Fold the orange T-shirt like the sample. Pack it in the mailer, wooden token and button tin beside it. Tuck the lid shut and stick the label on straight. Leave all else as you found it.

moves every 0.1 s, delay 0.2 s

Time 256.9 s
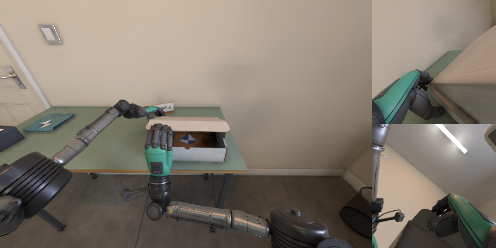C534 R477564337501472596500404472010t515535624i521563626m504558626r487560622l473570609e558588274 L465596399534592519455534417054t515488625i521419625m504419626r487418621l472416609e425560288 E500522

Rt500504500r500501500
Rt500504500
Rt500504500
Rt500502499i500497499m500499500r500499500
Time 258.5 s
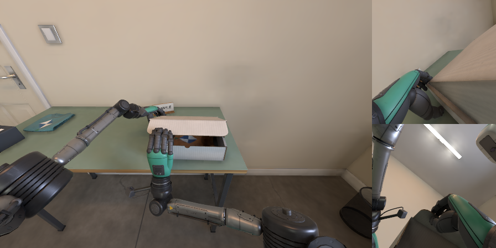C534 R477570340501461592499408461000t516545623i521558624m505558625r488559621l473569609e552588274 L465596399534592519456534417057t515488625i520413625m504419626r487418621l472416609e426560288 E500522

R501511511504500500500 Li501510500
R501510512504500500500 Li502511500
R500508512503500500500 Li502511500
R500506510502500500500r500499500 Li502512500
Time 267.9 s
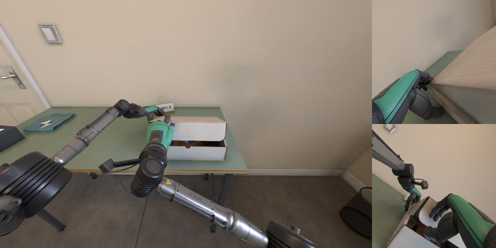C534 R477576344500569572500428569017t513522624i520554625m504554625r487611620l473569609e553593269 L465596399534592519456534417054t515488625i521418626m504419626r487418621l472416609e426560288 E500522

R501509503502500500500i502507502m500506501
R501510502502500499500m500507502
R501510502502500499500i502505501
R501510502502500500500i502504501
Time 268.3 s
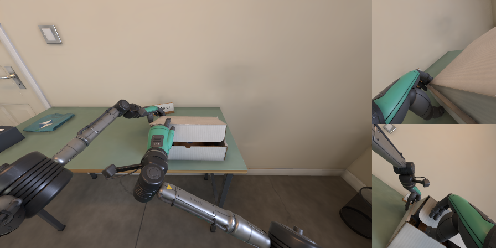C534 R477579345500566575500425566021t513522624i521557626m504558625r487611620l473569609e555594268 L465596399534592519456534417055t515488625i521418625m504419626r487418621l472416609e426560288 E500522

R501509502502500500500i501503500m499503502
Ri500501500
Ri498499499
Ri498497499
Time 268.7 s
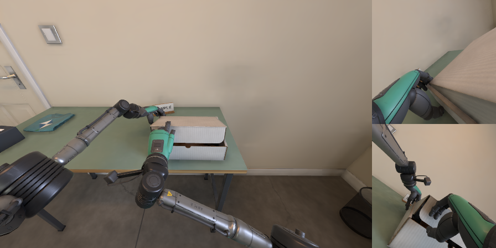C534 R477581344501564577500423564022t513522624i522559626m504559626r487611620l473569609e556595267 L465596399534592519456534417055t515488625i521417625m504419626r487418621l472416609e426560288 E500522

Ri498496499m500503501
Ri500498500m500502501
R501502503i501500501
R501504503m500503501 Li501507500
R501505503 Li501507499
R501507504
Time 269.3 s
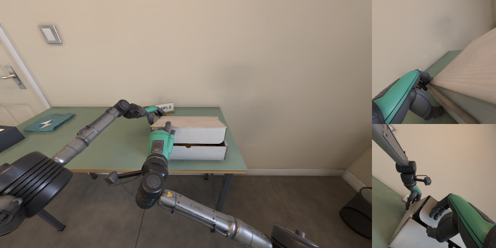C534 R477581344501564577500423564020t513522624i521557626m504557625r487611620l473569609e556595267 L465596399534592519456534417055t515488625i521417625m504419626r487418621l472416609e426560288 E500522

R501508504m500503501
R501508503
R501508503 Li501508500
R501508502
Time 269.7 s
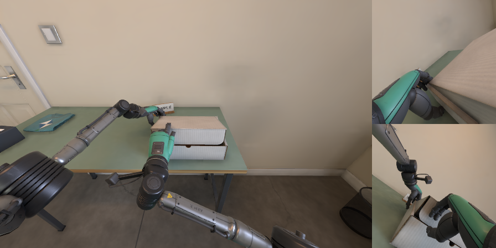C534 R477584345501564577501423564019t513522624i521557626m504556624r487611620l473569609e556595267 L465596399534592519456534417055t515488625i521417625m504419626r487418621l472416609e426560288 E500522

R501508502 Li501509500
R501507502m500503502
R501506502
R501505502
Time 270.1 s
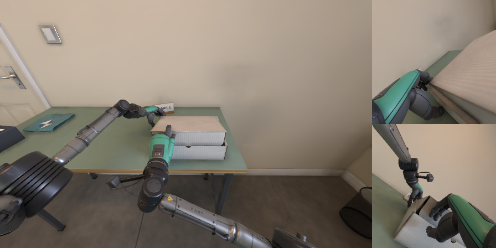C534 R477586344501564577501423564019t513522624i521557626m504555624r487611620l473569609e556596266 L465596399534592519456534417055t515488625i521417625m504419626r487418621l472416609e426560288 E500522

hold
Li501510500
hold
R500501502
R500500500495500500500 Li501510499
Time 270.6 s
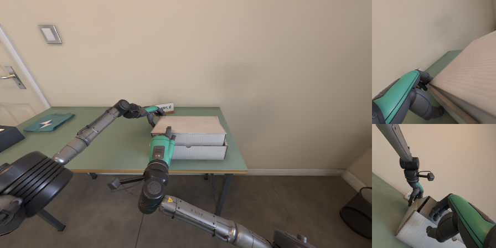C534 R477587344501564577500423564018t513522624i521557626m504554624r487611620l473569609e557596265 L465596399534592520456534417055t515488625i521417626m504419626r487418621l472416609e426560288 E500522

R500498498490500500500
R500499496487500500500
R500500496488500500500e495498502
R501504496490500500500
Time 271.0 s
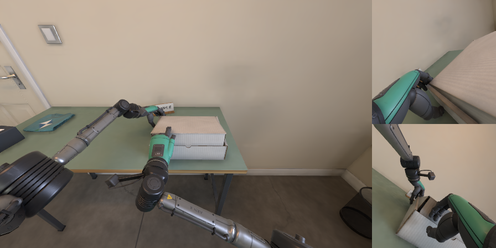C534 R477586343501572570501430572019t513522624i521557626m504555625r487611620l473569609e555596265 L465596399534592520456534417054t515488625i521419625m504419626r487418621l472416609e426560288 E500522

R501506497492500500500
R500509497494500500500r500496501 Li500506499
R500510497496500500500m500502500r500494502
R500512498r500491503 Li500504500
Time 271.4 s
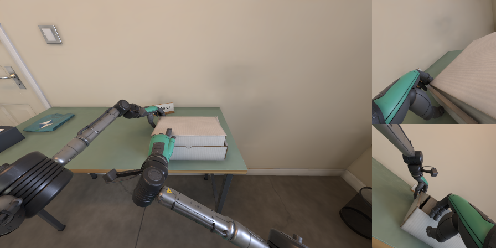C534 R477589341501579562501438579020t513522624i521557626m504557626r487613619l473569609e553596265 L465596399534592520456534417053t515488625i521422625m504419626r487418621l472416609e426560288 E500522

R500512498m500502501
R500511498r501493503 Li500502500
R500510499 Li500502500
Rm500502501r501495502 Li500501500
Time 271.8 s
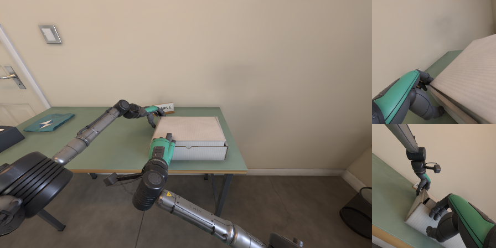C534 R477592340501579561501439579020t513522624i521557626m504557626r487610620l473569609e554597264 L465596399534592519456534417053t515488625i521422625m504419626r487418621l472416609e426560288 E500522

R501507500r502495502 Li501501500
Rr502495501 Li501501500
Rr502495501 Li501500500
Rr501496501
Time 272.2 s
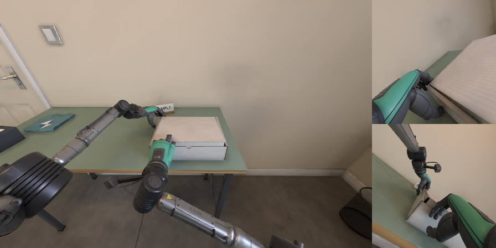C534 R477593340501579562501438579021t513522624i521557626m504560627r488612620l473569609e554597264 L465596399534592519456534417054t515488625i521420625m504419626r487418621l472416609e426560288 E500522

Rr500495501
R500507502 Li501500500
R500509501r499494502
R501510501r499494502
R501511502r499493503 Li500501500
R501511502r499493503 Li500501500
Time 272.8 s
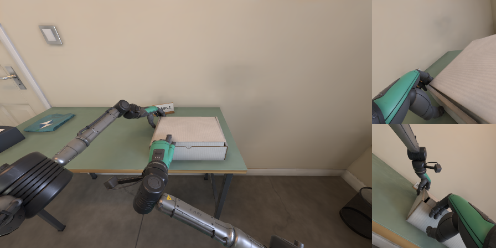C534 R477593340501578562501438578022t513522624i521557626m504561627r487613620l473569609e554598264 L465596399534592519455534417054t515488625i522419625m504419626r487418621l472416609e426560288 E500522

hold
Rm500499500r500491503 Li500501500
R501504503498500501500r501491503
hold
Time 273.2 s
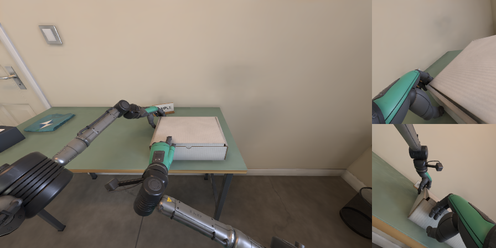C534 R477595339501579561500439579020t513522624i521557626m504557626r486612620l473569609e554598263 L465596399534592519455534417054t515488625i521418625m504419626r487418621l472416609e426560288 E500522

Rr502493502
Rr502494502
Rm500502501r502495501
R501503501m500501500
R501505501r502496501 Li500501500
R501506501m500501500r501496501
R500507501m500501500r500495502
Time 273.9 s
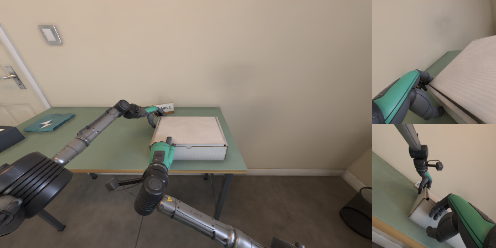C534 R477596339501579561501439579020t513522624i521557626m504557625r488612620l473569609e554598263 L465596399534592519455534417054t515488625i521418625m504419626r487418621l472416609e426560288 E500522

R500507501r499494502
R500507501r498494503
R500506501m500501501r498494503
hold
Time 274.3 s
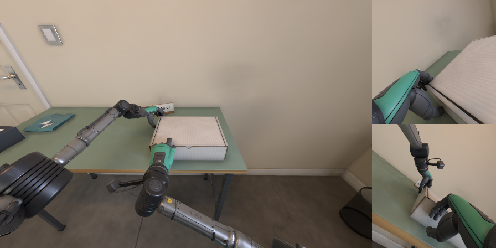C534 R477597339501579561501439579020t513522624i521557626m504556625r487611620l473569609e555598262 L465596399534592519455534417054t515488625i521418625m504419626r487418621l472416609e426560288 E500522

R501503501
Rr500497500
Rr501500499
Rr502502498
R501503500r503502499
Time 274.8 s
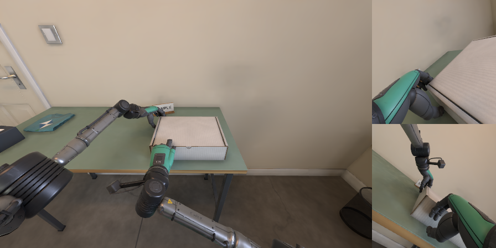C534 R477598339501579561501439579020t513522624i521557626m504556625r486610620l473569609e555599262 L465596399534592519455534417054t515488625i521418625m504419626r487418621l472416609e426560288 E500522

R501503500
R500504501r501499501
R500504501r499496502
Rr498494503
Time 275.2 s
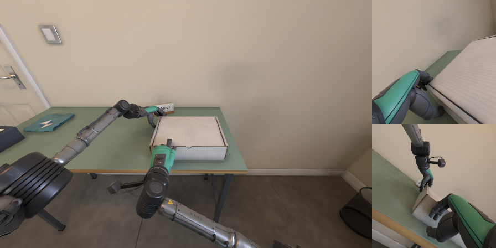C534 R477599339501579561501439579020t513522624i521557626m504557626r489614619l473569609e555599262 L465596399534592519455534417055t515488625i521418625m504419626r487418621l472416609e426560288 E500522

Rr497494503
Rm500499500r497493503
Rr497491503
R501502501r498490503 Lt500504500i500497500m500496500r500496500l500496500
R501500501 L498500502t500506500i500494500m500494500r500494500l501497500
R501497500r500491503e501498504 L496498503i500494500
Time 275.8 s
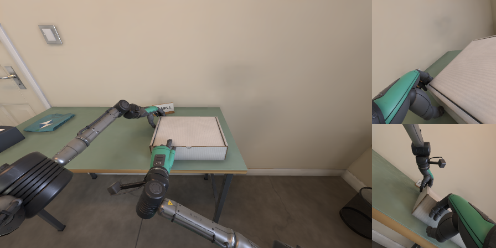C534 R477599340501579561500439579019t513522624i521557626m504556626r486613620l473569609e555599262 L465596399534592519455534417056t515489625i521417625m504418626r487417621l472415609e426560288 E500522

R501492499r501491503 L495492503i500497500l500499500
R501488498r502492502 L494486502
R500481497r503496501 L494476501l500498500e492487501
R501476497r502503499 L494469499l500499500
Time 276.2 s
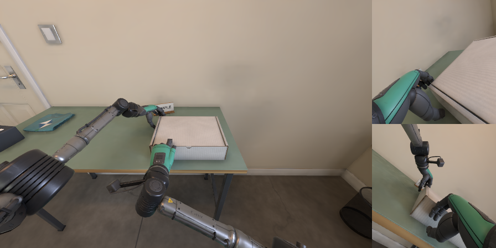C534 R477596339501580560500440580019t513522624i521557626m504556626r487605622l473569609e555598263 L463593400534592519455534417066t515494625i521412625m504413626r487412621l473412609e426558288 E500522

R505473497r500506498 L493466498l500499500
R509473496r499506498 L493469498501500500500
R513473496 L490475496504498500500
R516473497e508495507 L487481491507496499500
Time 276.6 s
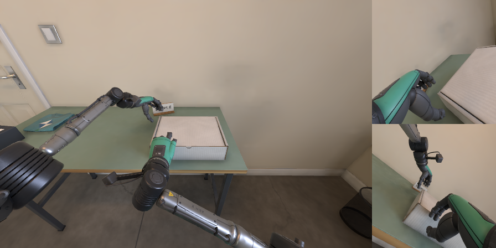C534 R479586338500580560501440580019t513522624i521557626m504556626r488609621l473569609e554597264 L460580399534592520455535417066t515494625i521412625m504413626r487412621l473410609e421553289 E500522

R517475498500499500500 L481485484509494498500
R519478499500498500500 L478486478511494498500
R523480500500496500500 L474487471511494498500
R527481500501495500500 L473488466511494498500
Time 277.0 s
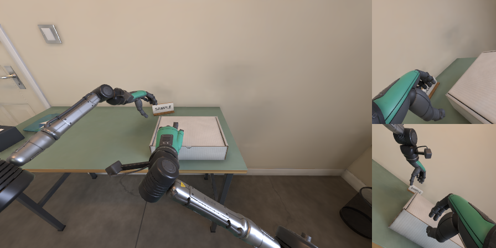C534 R486576337499580560500440580019t513522624i521557626m504556626r488611620l473569609e559595266 L453573394533588534462545419066t515494625i521412625m504413626r487412621l473410609e406557279 E500522

R530483500501495500500 L471489462511494497500
R532484499501495500500 L470491460512494497500
R534485500500495500500e533495495 L469494461512494498500
R535486500500495500500e534493494 L471497463511494498500
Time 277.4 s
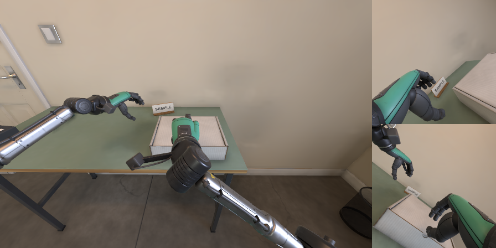C534 R498569337495579561494439579019t513522624i521557626m504556626r488611620l473569609e569594265 L441568380532580551471560425066t515494625i521412625m504413626r487412621l473410609e388559261 E500522

R534487500500496500500e533493492 L474499466511494498500
R532489500501496500500 L477501469511494498500
R527491500501496500500 L481502473509495498500
R523493500500497500500 L484502477508496498500
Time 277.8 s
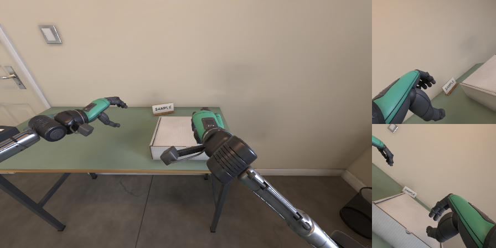C534 R512564337491579561488438578019t513522624i521557626m504556626r488611620l473569609e583592262 L430567366528569566479572434066t515494625i521412625m504413626r487412621l473410609e378557241 E500522

R521494501500497500500 L484501480508496499500
R523493501500497500500 L481502478508495499500
R528492501500496500500 L477502473510494498500
R531491501500495500500 L474503470511493498500
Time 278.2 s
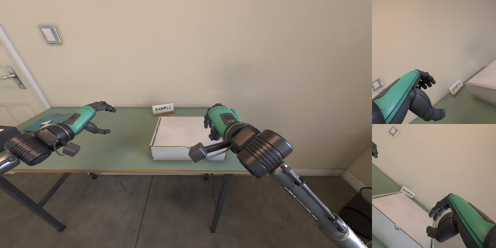C534 R521561337488579561485438577019t513522624i521557626m504556626r488611620l473569609e592590258 L424567357526561575483580442066t515494625i521412625m504413626r487412621l473410609e378565228 E500522

R531492501500495500500 L474504469511492498500
R530493502500496500500 L475504470510492499500
R528494503500496500500 L476505471510493499500
R527494503500496500500 L477506473509494499500
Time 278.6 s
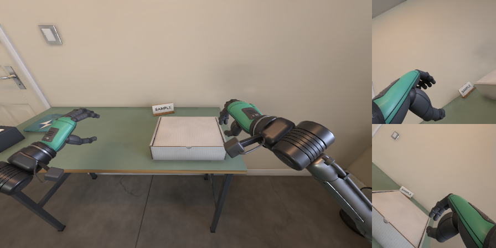C534 R533558338484579560479438576019t513522624i521557626m504556626r488611620l473569609e604585251 L415568345520548586490588454066t515494625i521412625m504413626r487412621l473410609e385579211 E500522

R526495503499496500500 L479506474509494498500
R524496502500497500500 L481506476508494498500
R522496502500497500500 L483506478508494499500
R516498501 L487505484505496499500
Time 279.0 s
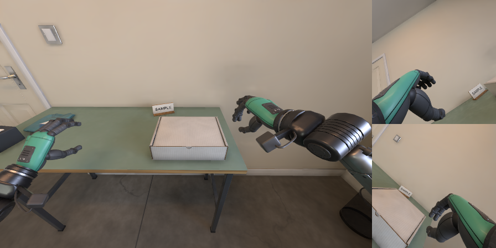C534 R544556339481579558475438575019t513522624i521557626m504556626r488611620l473569609e612580243 L407569334515536592494593465066t515494625i521412625m504413626r487412621l473410609e394585198 E500522

R507499501500499500500
hold
hold
L500500500
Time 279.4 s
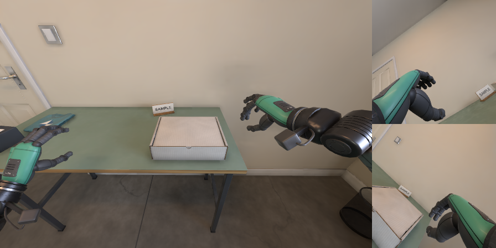C534 R548555339479579558474438574019t513522624i521557626m504556626r488611620l473569609e614577241 L404570330512531594496595469066t515494625i521412625m504413626r487412621l473410609e398587194 E500522

hold
hold
B500504500
B500510500
R499499500 B500517500
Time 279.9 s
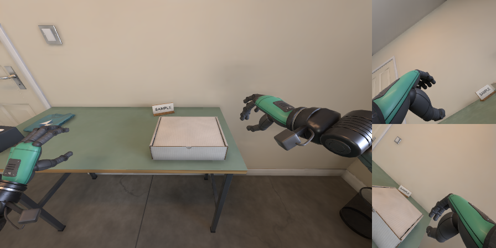C534 R548555339479579558474438574019t513522624i521557626m504556626r488611620l473569609e614578241 L404570330512531594496595469066t515494625i521412625m504413626r487412621l473410609e398587194 E500522

B500524500
L497500500501500500500 B500530500
L498500500 B500536500
L499501500500500500500 B500542500
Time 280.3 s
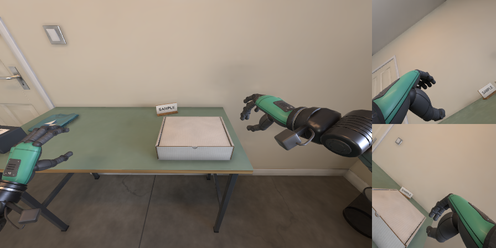C534 R548555339479579558474438574019t513522624i521557626m504556626r488611620l473569609e614577241 L404570330512531594496595469066t515494625i521412625m504413626r487412621l473410609e398587194 E500522

B500548499
B500552499
B500556500
B500559500
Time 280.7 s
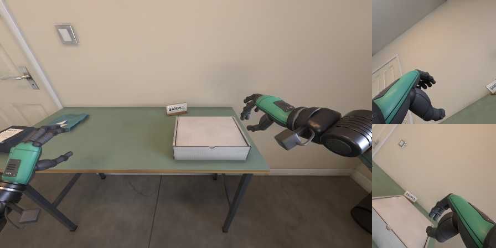C534 R548555339479579558474438574019t513522624i521557626m504556626r488611620l473569609e614577241 L404570330511531594496595469066t515494625i521412625m504413626r487412621l473410609e398587194 E500522

B500562500
B500564500
B500566500
B501567499
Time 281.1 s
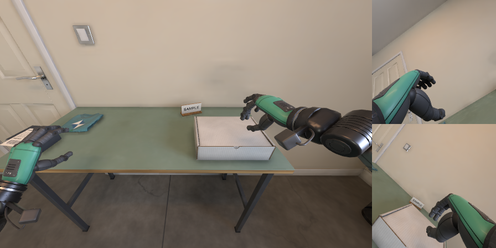C534 R548555339479579558474438574019t513522624i521557626m504556626r488611620l473569609e614577241 L404570330512531594496595469066t515494625i521412625m504413626r487412621l473410609e398587194 E500522

B501567499
B500566500
B500565500
B500563500
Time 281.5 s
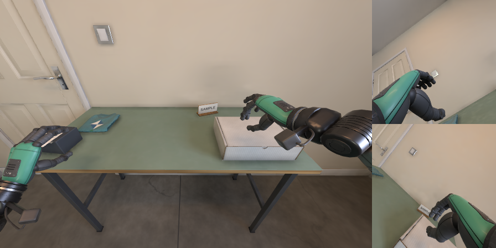C534 R548555339479579558474438574019t513522624i521557626m504556626r488611620l473569609e614577240 L404571330512531594496595469066t515494625i521412625m504413626r487412621l473410609e398587194 E500522

B500560500
B500556500
B500551500
B500547499
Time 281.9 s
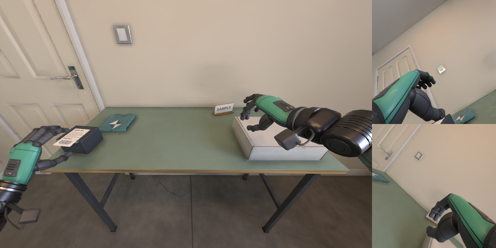C534 R548555339480579558474438574019t513522624i521557626m504556626r488611620l473569609e615577241 L404571330512531594496595469066t515494625i521412625m504413626r487412621l473410609e399587194 E500522

B500542500
B500537500
B500530500
B500524499
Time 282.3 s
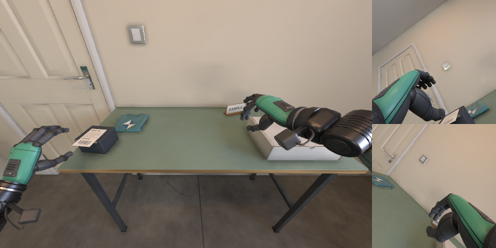C534 R548555339480579558474438574019t513522624i521557626m504556626r488611620l473569609e615577241 L404571330512531594496595469066t515494625i521412625m504413626r487412621l473410609e399587194 E500522

B500517500
B500510500
hold
hold
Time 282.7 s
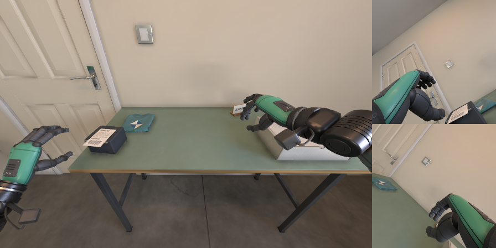C534 R548555339480579558474438574019t513522624i521557626m504556626r488611620l473569609e615577241 L404571330512531594496595469066t515494625i521412625m504413626r487412621l473410609e399587194 E500522

hold
hold
hold
hold
